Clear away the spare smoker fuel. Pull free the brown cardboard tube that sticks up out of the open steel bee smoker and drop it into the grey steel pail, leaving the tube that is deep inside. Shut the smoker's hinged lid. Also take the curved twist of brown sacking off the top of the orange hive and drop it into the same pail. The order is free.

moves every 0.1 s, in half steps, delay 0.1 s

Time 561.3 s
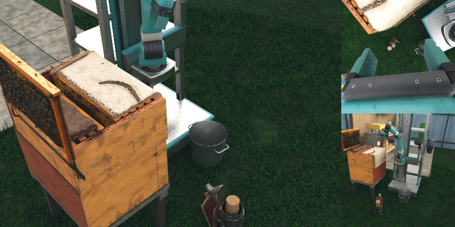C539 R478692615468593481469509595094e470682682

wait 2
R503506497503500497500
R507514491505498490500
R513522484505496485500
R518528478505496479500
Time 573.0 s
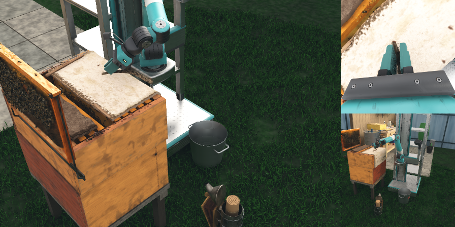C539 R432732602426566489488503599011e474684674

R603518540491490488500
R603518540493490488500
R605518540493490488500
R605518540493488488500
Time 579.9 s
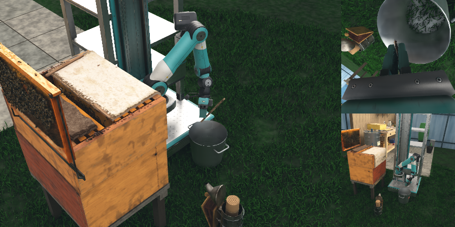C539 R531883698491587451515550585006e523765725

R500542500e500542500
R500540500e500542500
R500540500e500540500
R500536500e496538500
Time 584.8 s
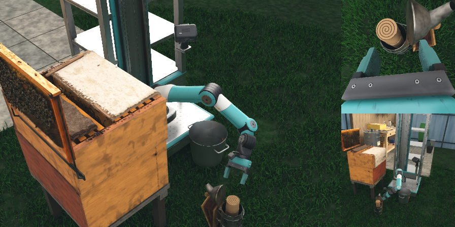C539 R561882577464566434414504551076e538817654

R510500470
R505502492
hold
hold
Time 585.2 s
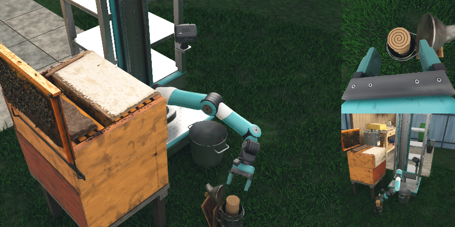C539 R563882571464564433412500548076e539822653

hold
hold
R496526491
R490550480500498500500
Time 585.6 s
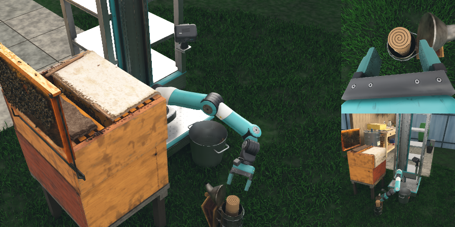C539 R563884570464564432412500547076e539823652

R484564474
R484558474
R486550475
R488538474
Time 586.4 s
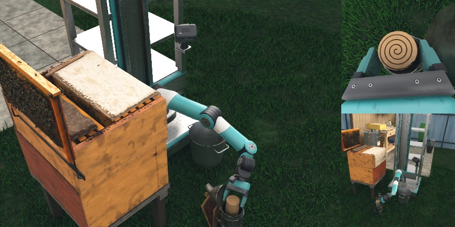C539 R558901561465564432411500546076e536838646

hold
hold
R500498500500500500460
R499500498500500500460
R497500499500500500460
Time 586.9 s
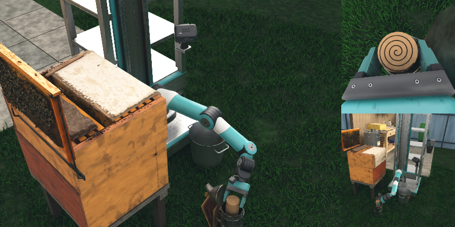C539 R558901561465564432411500546061e536838646

R498500501500500500490
R500486500500500500490
R500458500500500500490
R501426502
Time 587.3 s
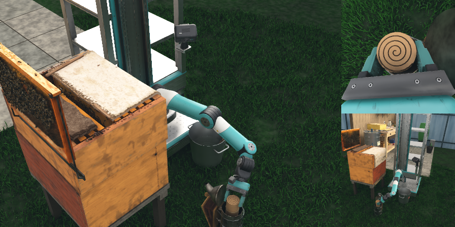C539 R558895561465564432411500546061e536834646

R504406505
R511398519
R520398537
R527404554
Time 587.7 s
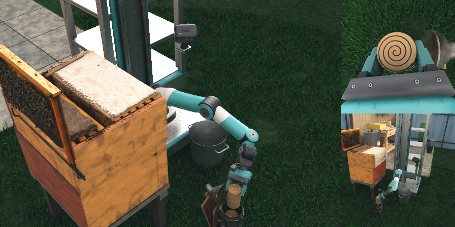C539 R560877565465564432411501546061e536819650

R530406562
R524412570501498502500
R513424579503496501500
R498436586504492499500
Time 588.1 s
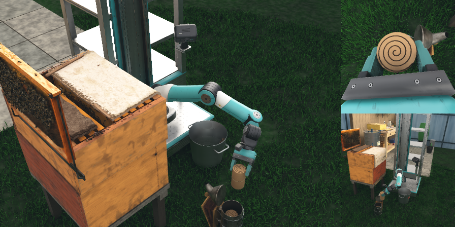C539 R565859580466564432410500544061e536804660

R480452595506490498500
R467466600506488498500
R462472604507486497500
R462474602507486497500
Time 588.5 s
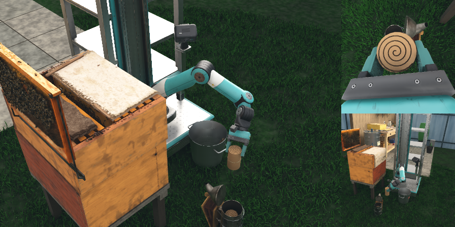C539 R559850600474567431407500536061e525781674

R464476603508486499500
R467482604506484500500
R468490608506482498500
R472500607504480499500
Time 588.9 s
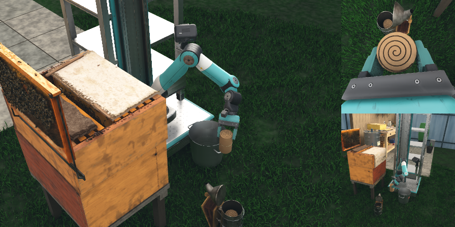C539 R551846622483570431403500524061e511768687

R475510610502476499500
R483522607502474499500
R487534607499472498500
R492544603497472499500
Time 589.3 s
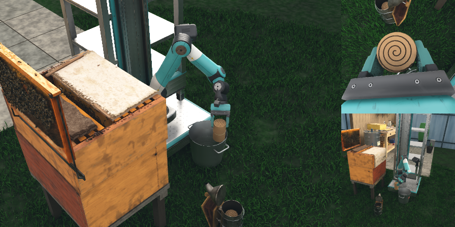C539 R547850645497570429400501506061e502762698

R496552598496470500500
R501560598494468500500
R504564595494468500500
R504570590494470500500
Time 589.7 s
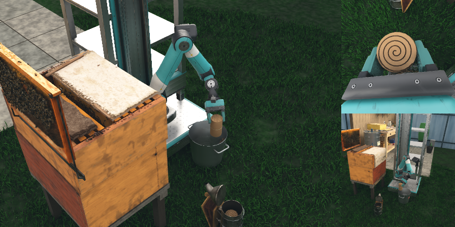C539 R546862666513567427401501483061e506764709

R502578585496472500500
R502588568496478500500
R502596546498486501500
R500572523498492501500
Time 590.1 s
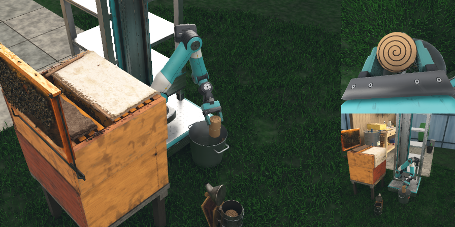C539 R547882680525564428405500467061e520777725

R499536509
hold
hold
hold
R500498500500500500517
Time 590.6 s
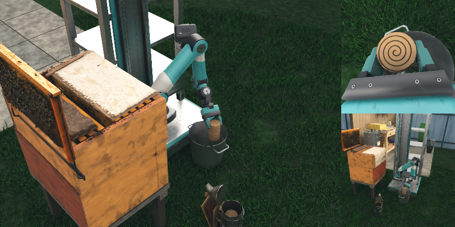C539 R547884681526564428406500466061e523781728

hold
R500500500
hold
hold
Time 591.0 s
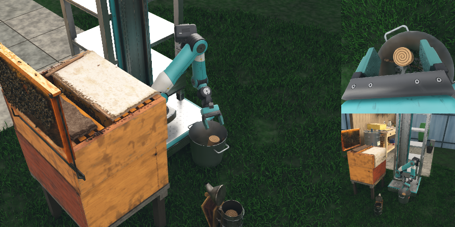C539 R547884681526564428406500466078e523781728

hold
hold
hold
R494504472500508500460
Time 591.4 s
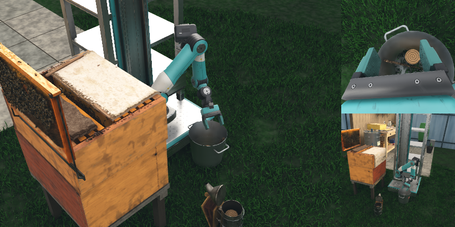C539 R547884681526564428406500466078e523781728

R485506444500518500460
R478510419500524500460
R473512405500528500460
R469514394500532500476
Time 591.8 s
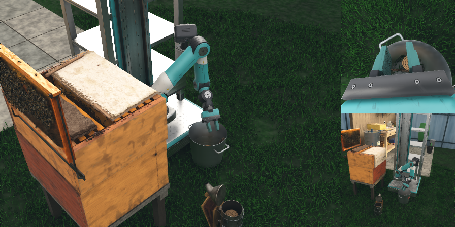C539 R543886668516564425402500479014e530783717

R470512392500532500500
R470514392500532500500
R471514395500532500500
R471512394500534500500
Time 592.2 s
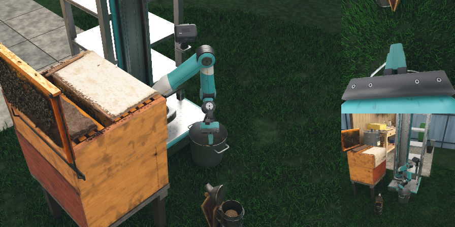C539 R536889643496565424400500505000e534786696

R470512392500534500500
R469512394498532501500
R471514395498532501500
R471514395500532500500
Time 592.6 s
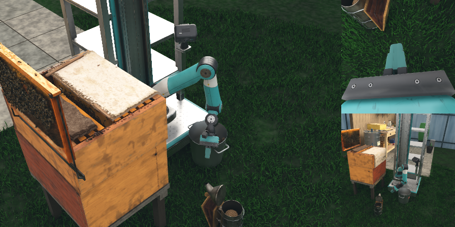C539 R530892620478564427404500529000e533790675

R471512395500532500500
R474512403500528500500
R476512413500526500500
R482508430497522499500
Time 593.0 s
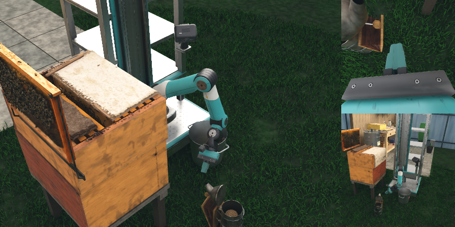C539 R525895601464565433412499547000e530796659

R487504449497516499500
R494502472
R499500492500502500500
hold
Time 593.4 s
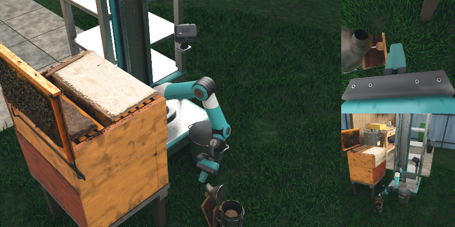C539 R522896592458564436417500556000e528799654

hold
R500500500
R499500496
R492504479
R488504462
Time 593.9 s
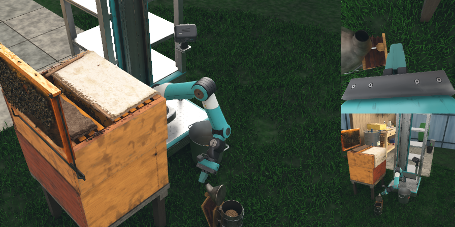C539 R522896591458564436417500556000e528800653

R489500453
R494490455
R504478466500498500500
R517468477
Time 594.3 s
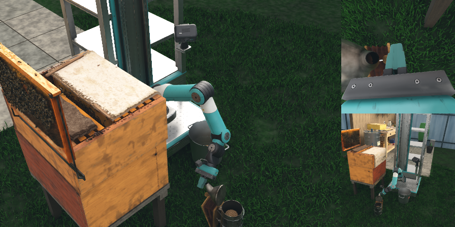C539 R521894582458564436417500555000e525800648

R525464480500496500500
R529462481500494500500
R536460476500492500500
R543458471500490500500
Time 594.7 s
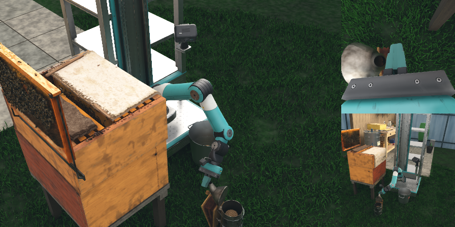C539 R527886578460565435414500552000e524798650

R546460470500490500500
R548466469500488500500
R551472466498488501500
R554478462498488501500
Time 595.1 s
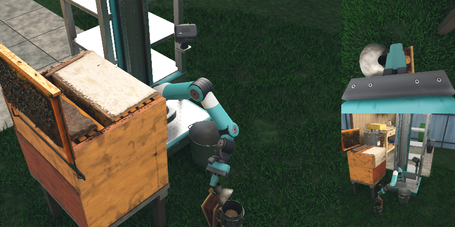C539 R537879571465564432411500545000e525798650

R555486464500488500500
R557492464499488498500
R557500464499490498500
R557508464500490500500
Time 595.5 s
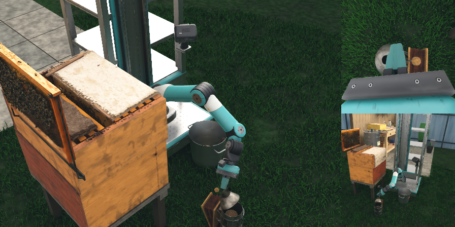C539 R549877563471564429407500538000e528805648

R553516465500488500500
R548522469500490500500
R540524474499492498500
R532524482499492498500
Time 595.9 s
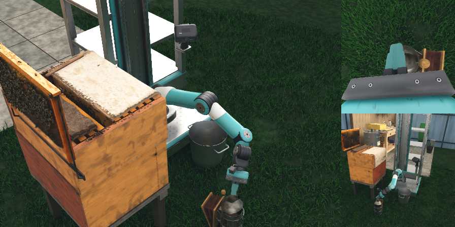C539 R559881557476565428405500531000e531817645

R522518485
R515514490498496501500
hold
R502502499500498500500
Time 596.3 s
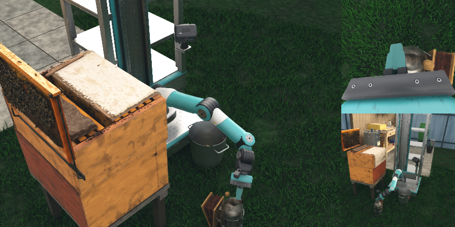C539 R562884555478564426404500528000e533823644

hold
R500500500
hold
R504502499
R506504498
